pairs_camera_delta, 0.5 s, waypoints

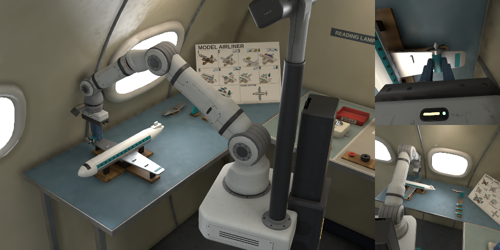R -364 45 1939, 0 87 49, -77 -31 55, 18. Base. Camera 1080, 0 -87 -49

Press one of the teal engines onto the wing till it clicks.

position x=+0 y=+11 z=+6 grip=-8 | base forward=+0 left=+0 turn_left=+0.0
